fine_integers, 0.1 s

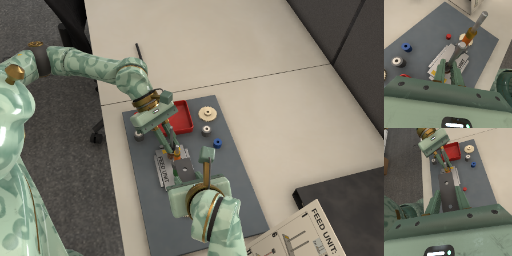R 473 -97 197, 23 67 -71, 95 -33 0, 35. L 529 57 81, 9 -71 -70, -99 -12 -1, 14. Camera 264 -371 866, 35 46 -81, 82 -57 3
47282,-9705,19738,-20769,-14812,-8638,3490,52908,5722,8095,18675,-16677,7930,1405

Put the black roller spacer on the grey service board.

47296,-9710,19738,-20765,-14819,-8635,0,52869,5690,8634,18685,-16675,7927,0
